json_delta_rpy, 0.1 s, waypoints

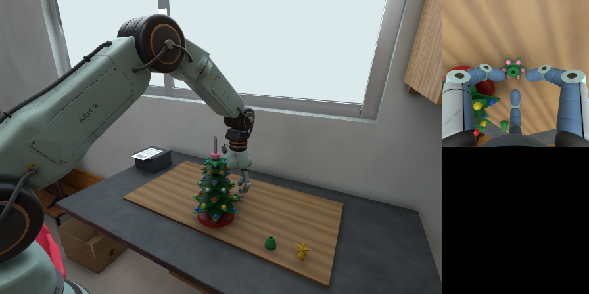R 558 -36 50, -1 0 -100, 61 -80 0, 37, tips 0 -27 133, 23 13 132, -23 13 133. Base. Camera -35 -435 482, 73 58 -36, 62 -78 0

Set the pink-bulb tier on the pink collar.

{"arm": {"position": {"x": -4.5, "y": -0.2, "z": -29.2}, "rotation": {"roll": -0.1, "pitch": -0.2, "yaw": 0.7}, "grip": 0.27, "thumb": {"thumb_x": 0.0, "thumb_y": -0.5, "thumb_z": 0.1}, "index": {"index_x": 0.2, "index_y": 0.3, "index_z": -0.7}, "middle": {"middle_x": -1.2, "middle_y": -0.3, "middle_z": -0.8}}, "base": {"forward": 0.7, "left": -0.3, "turn_left": 0.0}}
